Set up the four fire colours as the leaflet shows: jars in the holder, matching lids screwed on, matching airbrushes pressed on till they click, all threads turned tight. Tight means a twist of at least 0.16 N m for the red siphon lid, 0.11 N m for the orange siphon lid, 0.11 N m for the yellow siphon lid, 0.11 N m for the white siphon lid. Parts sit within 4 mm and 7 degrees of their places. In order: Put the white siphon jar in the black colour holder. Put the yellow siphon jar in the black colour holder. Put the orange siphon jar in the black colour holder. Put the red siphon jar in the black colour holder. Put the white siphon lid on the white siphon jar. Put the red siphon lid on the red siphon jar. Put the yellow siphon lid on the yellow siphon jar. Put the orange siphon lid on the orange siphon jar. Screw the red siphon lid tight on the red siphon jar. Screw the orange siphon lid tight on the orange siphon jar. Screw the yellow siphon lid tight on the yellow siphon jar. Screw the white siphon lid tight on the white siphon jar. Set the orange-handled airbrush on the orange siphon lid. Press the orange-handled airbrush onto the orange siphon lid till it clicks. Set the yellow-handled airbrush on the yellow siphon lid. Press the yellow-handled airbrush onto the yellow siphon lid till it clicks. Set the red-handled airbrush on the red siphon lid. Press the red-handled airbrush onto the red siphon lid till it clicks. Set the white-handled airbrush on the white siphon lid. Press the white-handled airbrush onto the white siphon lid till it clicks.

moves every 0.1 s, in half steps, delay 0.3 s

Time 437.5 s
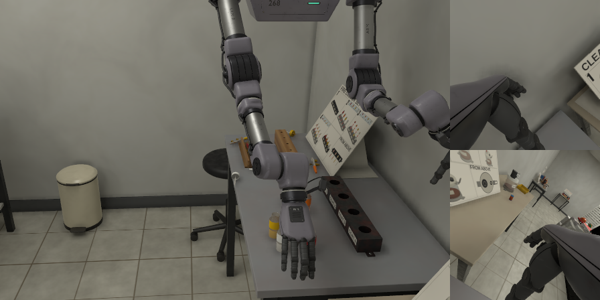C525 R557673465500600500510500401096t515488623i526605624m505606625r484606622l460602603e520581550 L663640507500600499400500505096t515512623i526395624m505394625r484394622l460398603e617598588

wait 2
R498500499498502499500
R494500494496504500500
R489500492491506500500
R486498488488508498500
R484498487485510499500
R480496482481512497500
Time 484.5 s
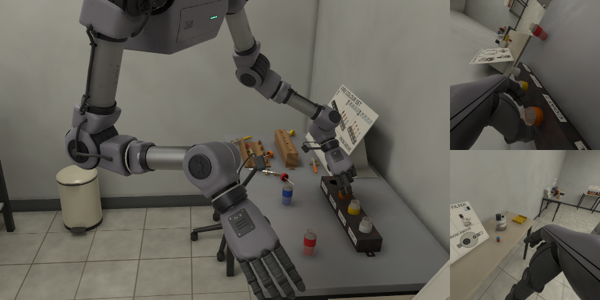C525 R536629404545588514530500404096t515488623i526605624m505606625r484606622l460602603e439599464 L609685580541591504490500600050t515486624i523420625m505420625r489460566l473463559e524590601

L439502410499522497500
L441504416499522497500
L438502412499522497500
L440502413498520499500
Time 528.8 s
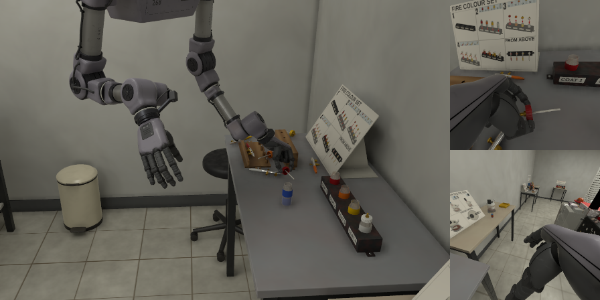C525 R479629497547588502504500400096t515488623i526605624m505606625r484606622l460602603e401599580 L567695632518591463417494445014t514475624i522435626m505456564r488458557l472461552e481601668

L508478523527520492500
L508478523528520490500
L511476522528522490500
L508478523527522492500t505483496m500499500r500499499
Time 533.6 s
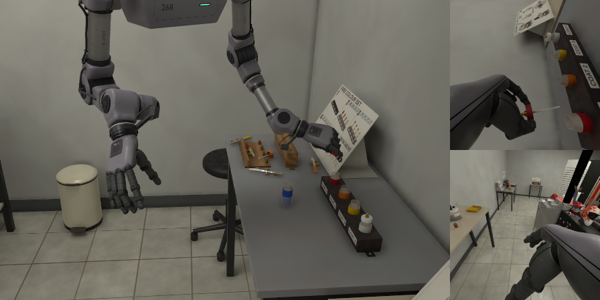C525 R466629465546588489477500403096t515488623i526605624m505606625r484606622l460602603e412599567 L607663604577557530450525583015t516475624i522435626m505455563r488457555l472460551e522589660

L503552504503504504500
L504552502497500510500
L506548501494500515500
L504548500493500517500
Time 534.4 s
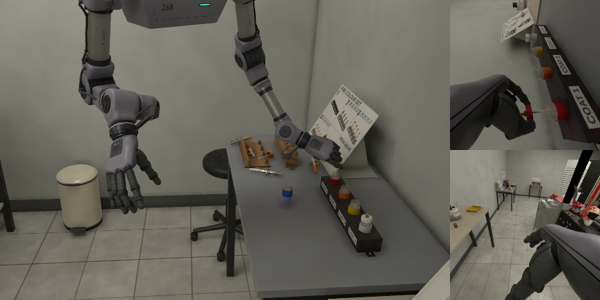C525 R466629466546588489477500403096t515488623i526605624m505606625r484606622l460602603e412599567 L610680606575560527455517588015t515475624i522435626m505455563r488457555l472460551e529592654

hold
hold
hold
hold
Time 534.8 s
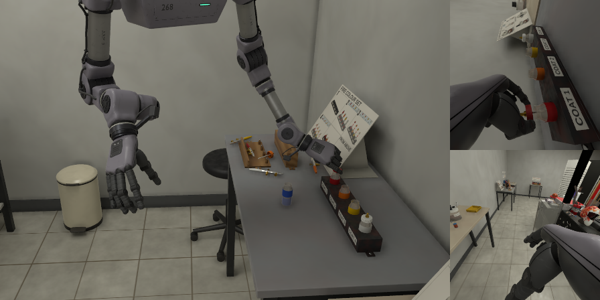C525 R466629465546588489477500403096t515488623i526605624m505606625r484606622l460602603e412599567 L610682606573564526454517587015t515475624i522435626m505455563r488457555l472460551e531593653

L501500503
hold
hold
hold
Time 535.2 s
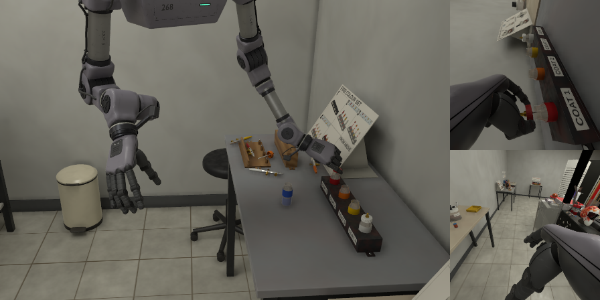C525 R466629465546588489477500403096t515488623i526605624m505606625r484606622l460602603e412599567 L610682606573564526454517587015t515475624i522435626m505455563r488457555l472460551e531592653

L496502500502500496500
L493504501503500495500
L493506501
L499506502
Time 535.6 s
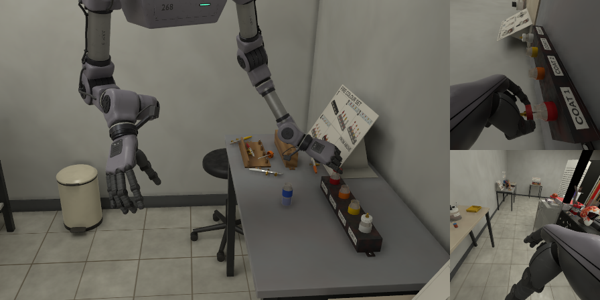C525 R466629466546588489477500403096t515488623i526605624m505606625r484606622l460602603e412599567 L610682607573563526454517587015t515475624i522435626m505455563r488457555l472460551e530593653

L500504500501500503500
L496502498
hold
L494502499
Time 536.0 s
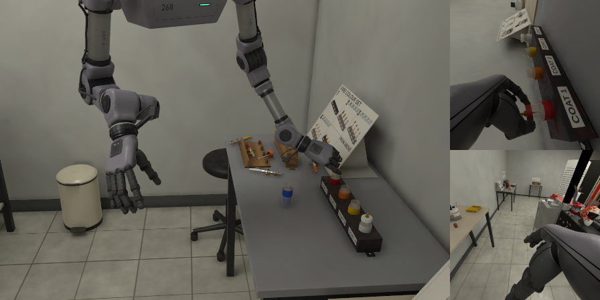C525 R466629465546588489477500403096t515488623i526605624m505606625r484606622l460602603e412599567 L609684607574562527455516588015t515475624i522435626m505455563r488457555l472460551e530593652

L495502497499500497500
L495502497501500494500
L496504498504500488500
L497506501505500487500
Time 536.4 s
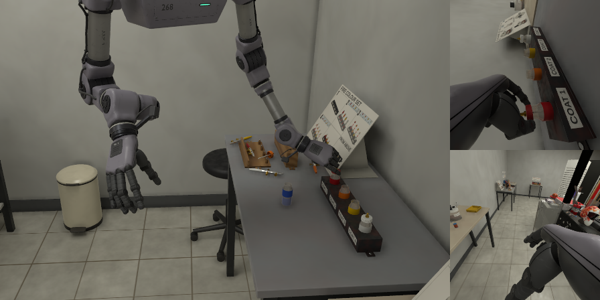C525 R466629466546588489477500403096t515488623i526605624m505606625r484606622l460602603e412599567 L608684606574562527455516588015t515475624i522435626m505455563r488457555l472460551e529593652

L497508501506500485500
L498508499507500483500
L498508499507500483500
L497508501505500487500
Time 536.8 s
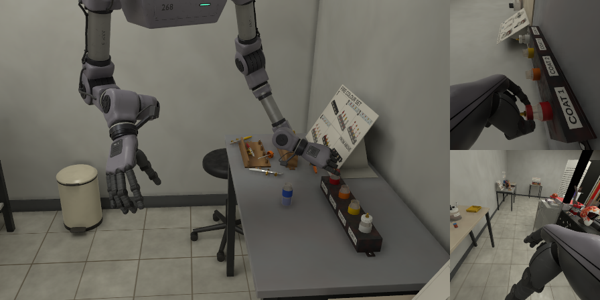C525 R466629466546588489477500403096t515488623i526605624m505606625r484606622l460602603e412599567 L608684606579554528456518588015t515475624i522435626m505455563r488457555l472460551e529595648

hold
hold
hold
L498500504492500498500
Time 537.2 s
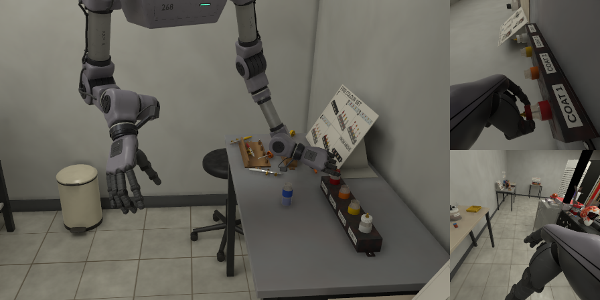C525 R466629465546588489477500403096t515488623i526605624m505606625r484606622l460602603e412599567 L608685606584545530458519589015t514475624i522435626m505455563r488457555l472460551e530597644

L497496505481500497500
L499494506478500495500
L501496503480500496500
L502498501484500496500
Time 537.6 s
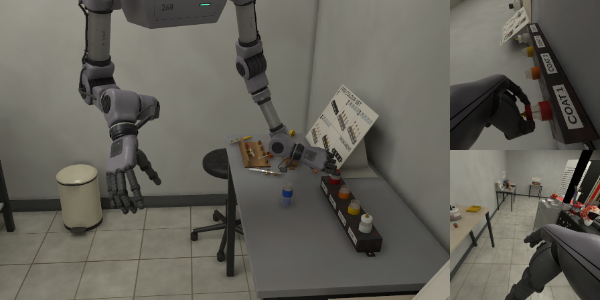C525 R466629465546588489477500403096t515488623i526605624m505606625r484606622l460602603e412599567 L608684607585546527459525587015t515475624i522435626m505455563r488457555l472460551e530597644

L501500498489500499500
hold
L502500496
L502502496503498499500
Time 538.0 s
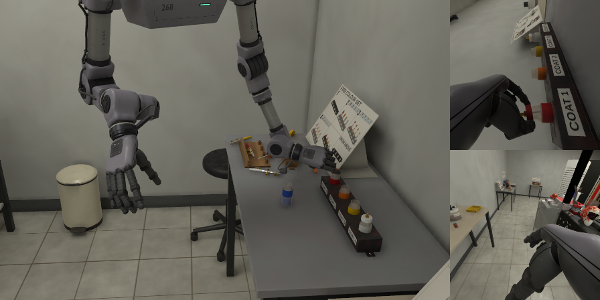C525 R466629465546588489477500403096t515488623i526605624m505606625r484606622l460602603e412599567 L608684607586546521460537584015t515475624i522435626m505455563r488457555l472460551e531597642

L500502496506498501500
L499502497510500503500
L500502500512502502500
L501504498517500502500
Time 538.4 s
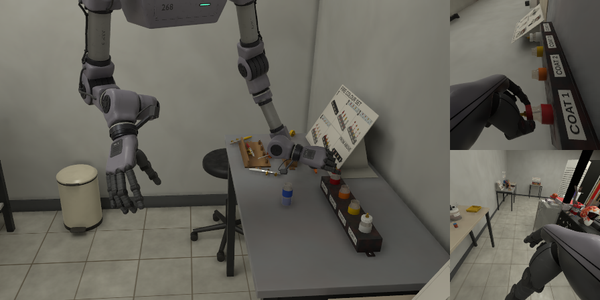C525 R466629465546588489477500403096t515488623i526605624m505606625r484606622l460602603e412599567 L608684606586546523459535584015t515475624i522435626m505455563r488457555l472460551e531598641

L500504496518500505500
L499504497516500504500
L501504503512500502500
L500502500508500502500
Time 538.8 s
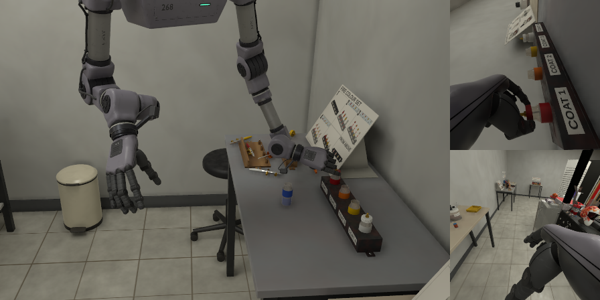C525 R466629465546588489477500403096t515488623i526605624m505606625r484606622l460602603e412599567 L608685606585546528458525587015t515475624i522435626m505455563r488457555l472460551e530597642

hold
hold
hold
hold
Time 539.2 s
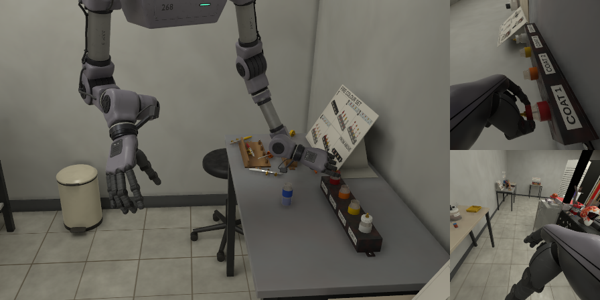C525 R466629465546588489477500403096t515488623i526605624m505606625r484606622l460602603e412599567 L608685606584545530458518589015t515475624i522435626m505455563r488457555l472460551e530597643

hold
hold
hold
hold
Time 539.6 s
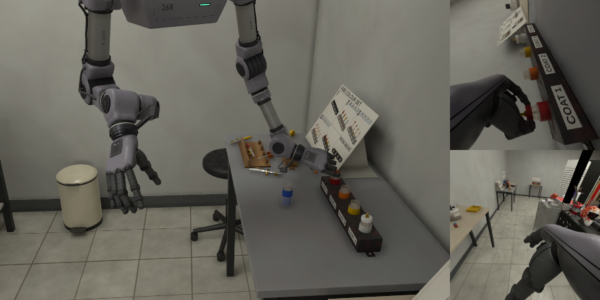C525 R466629465546588489477500403096t515488623i526605624m505606625r484606622l460602603e412599567 L608685606584545530458518589015t515475624i522435626m505455563r488457555l472460551e530597643

hold
hold
hold
hold
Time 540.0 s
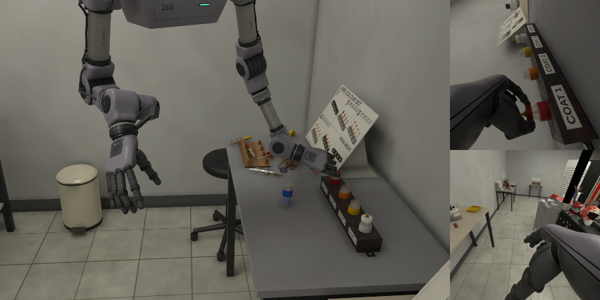C525 R466629465546588489477500403096t515488623i526605624m505606625r484606622l460602603e412599567 L608685606584545530458518589015t515475624i522435626m505455563r488457555l472460551e530597643

hold
hold
Lt501491498i499509497
Lt499500500i500501500
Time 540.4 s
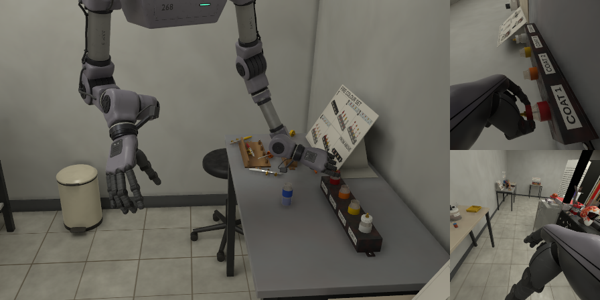C525 R466629465546588489477500403096t515488623i526605624m505606625r484606622l460602603e412599567 L608685606584545530458518589015t515475624i522435626m505455563r488457555l472460551e530597643

Lt500501500i500499500
hold
Lt501500500i500499500
Lt500501500i500499500
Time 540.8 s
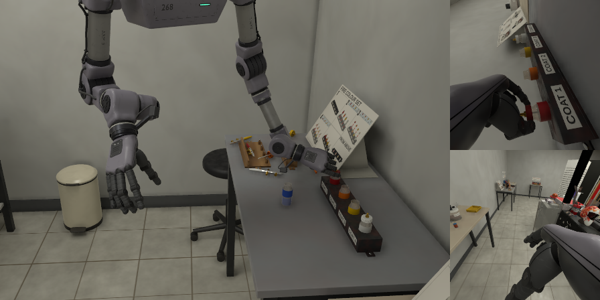C525 R466629465546588489477500403096t515488623i526605624m505606625r484606622l460602603e412599567 L608685606584545530458518589017t514477625i522434626m505455563r488457555l472460551e530597643

Lt501505500i501495500m500500501
Lt501508500i501491500m500501505r500502505l500501504
Lt501506500m500501506r500503506l501502505
Lt500502500m500500506r500502507l501502506
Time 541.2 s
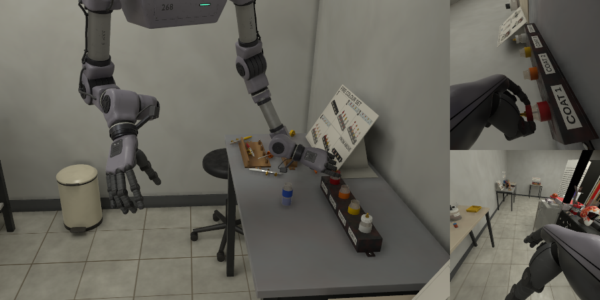C525 R466629465546588489477500403096t515488623i526605624m505606625r484606622l460602603e412599567 L608685606584545530458518589020t515478625i522432626m505455563r488457555l472460551e530597643

Li500499500m500500506r500501505l500501504
Lm500501505r500501504l500500503
Lm500501504r500500503
Lr500500502
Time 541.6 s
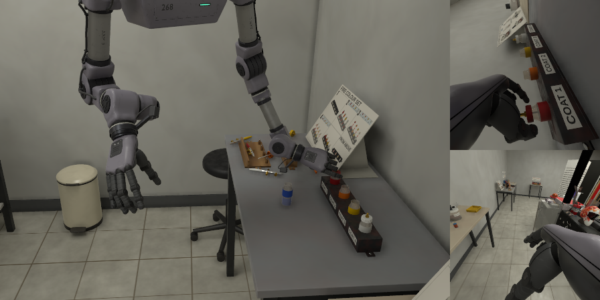C525 R466629465546588489477500403096t515488623i526605624m505606625r484606622l460602603e412599567 L608685606584545530458518589029t515484625i523424626m505456570r489459563l473462558e530597643

hold
hold
hold
hold
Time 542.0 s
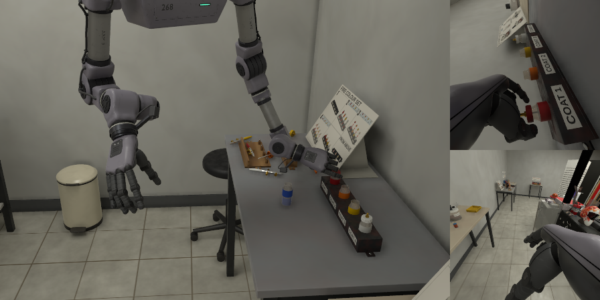C525 R466629465546588489477500403096t515488623i526605624m505606625r484606622l460602603e412599567 L608685606584545530458518589028t515483625i523424626m505457574r489460566l473462559e530597643

hold
hold
hold
hold
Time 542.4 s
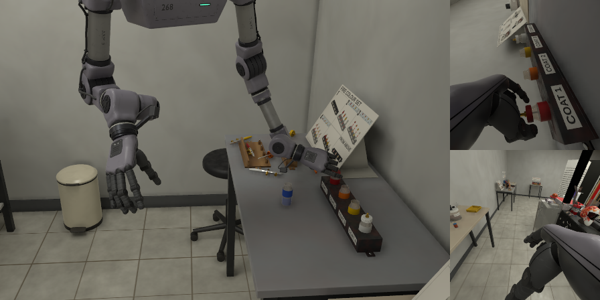C525 R466629465546588489477500403096t515488623i526605624m505606625r484606622l460602603e412599567 L608685606584545530458518589028t515483625i523424626m505457574r489460566l473462559e530597643

hold
hold
hold
hold
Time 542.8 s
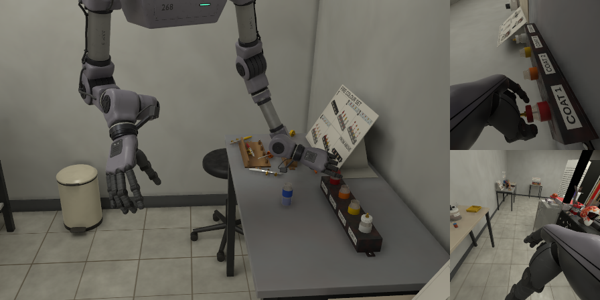C525 R466629465546588489477500403096t515488623i526605624m505606625r484606622l460602603e412599567 L608685606584545530458518589028t515483625i523424626m505457574r489460566l473462559e530597643

hold
hold
hold
hold
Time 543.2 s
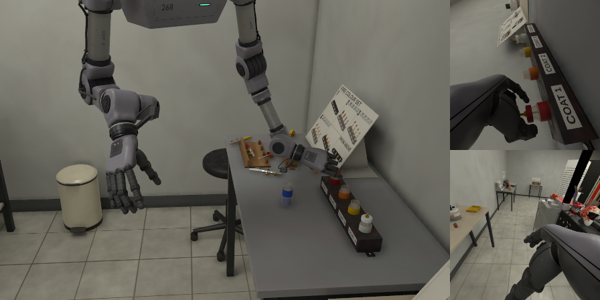C525 R466629465546588489477500403096t515488623i526605624m505606625r484606622l460602603e412599567 L608685606584545530458518589028t515483625i523424626m505457574r489460566l473462559e530597643

hold
hold
hold
hold
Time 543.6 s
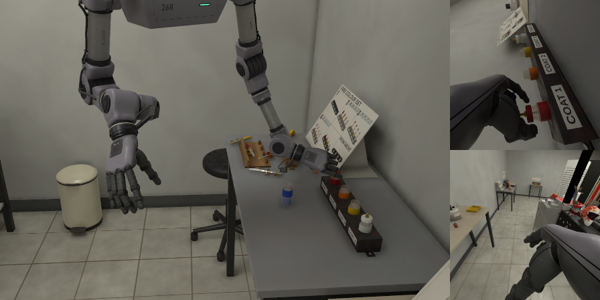C525 R466629465546588489477500403096t515488623i526605624m505606625r484606622l460602603e412599567 L608685606584545530458518589028t515483625i523424626m505457574r489460566l473462559e530597643

hold
hold
hold
hold
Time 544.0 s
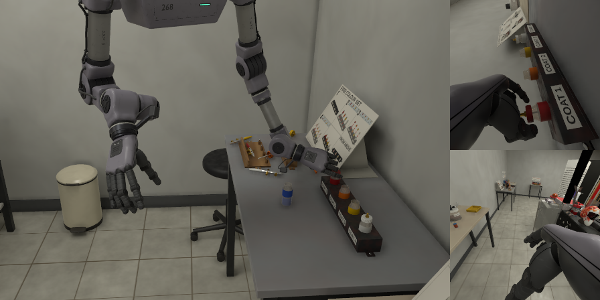C525 R466629465546588489477500403096t515488623i526605624m505606625r484606622l460602603e412599567 L608685606584545530458518589028t515483625i523424626m505457574r489460566l473462559e530597643

hold
hold
hold
hold
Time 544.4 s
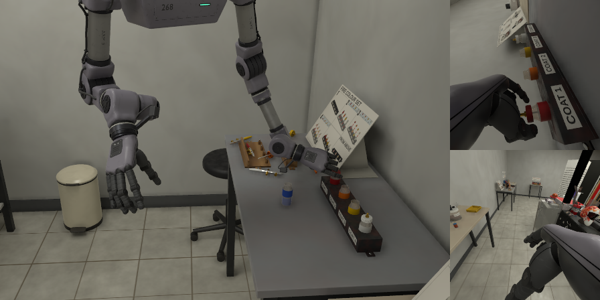C525 R466629465546588489477500403096t515488623i526605624m505606625r484606622l460602603e412599567 L608685606584545530458518589028t515483625i523424626m505457574r489460566l473462559e530597643

hold
hold
hold
hold
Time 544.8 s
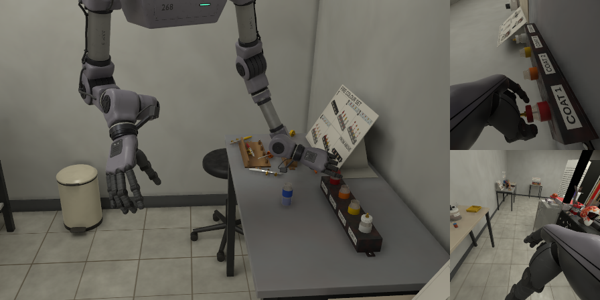C525 R466629465546588489477500403096t515488623i526605624m505606625r484606622l460602603e412599567 L608685606584545530458518589028t515483625i523424626m505457574r489460566l473462559e530597643

hold
hold
hold
hold
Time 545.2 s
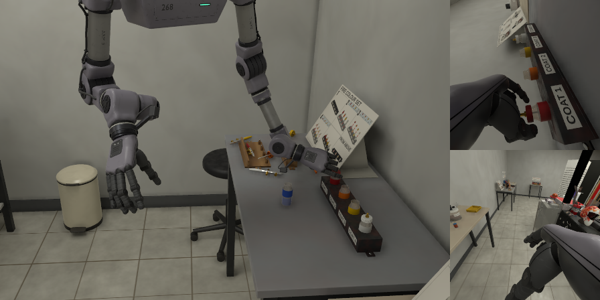C525 R466629465546588489477500403096t515488623i526605624m505606625r484606622l460602603e412599567 L608685606584545530458518589028t515483625i523424626m505457574r489460566l473462559e530597643

hold
hold
hold
hold
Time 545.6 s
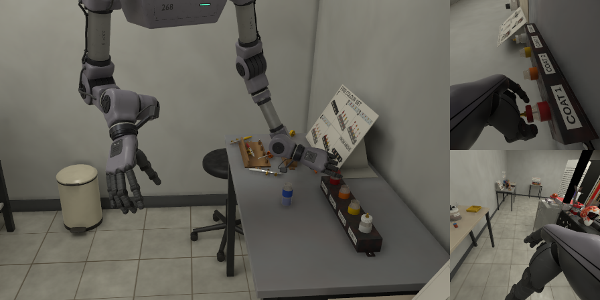C525 R466629465546588489477500403096t515488623i526605624m505606625r484606622l460602603e412599567 L608685606584545530458518589028t515483625i523424626m505457574r489460566l473462559e530597643

hold
hold
hold
L487482495
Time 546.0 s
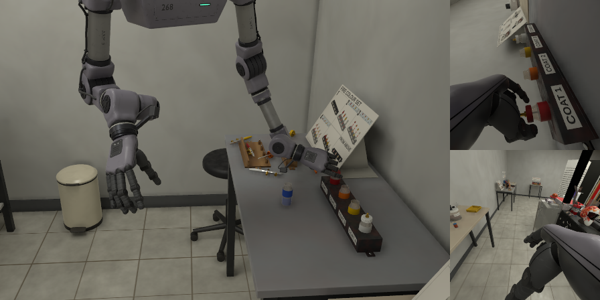C525 R466629465546588489477500403096t515488623i526605624m505606625r484606622l460602603e412599567 L608685606584545530458518589028t515483625i523424626m505457574r489460566l473462559e530597643

L473462490
L466450484493496505500
L472446476486494509500
L481448467481490515500
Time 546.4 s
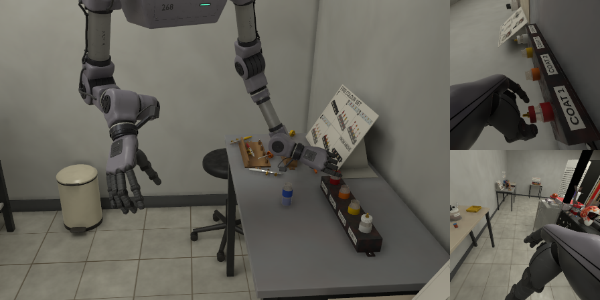C525 R466629465546588489477500403096t515488623i526605624m505606625r484606622l460602603e412599567 L605681605584545530458518589028t515483625i523424626m505457574r489460566l473462559e526596647

L485456465476488519500
L490460463472486522500
L491462466475486521500
L491462466475486521500
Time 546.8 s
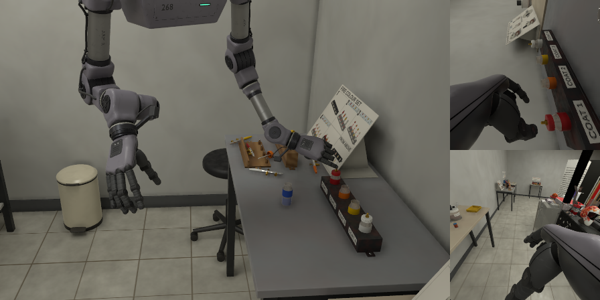C525 R466629465546588489477500403096t515488623i526605624m505606625r484606622l460602603e412599567 L601671599576558529449525583028t515483625i523424626m505457574r489460566l473462559e518594653

L489462465473486520500
L491462466473486520500
L491462466472484522500
L491462466474484522500
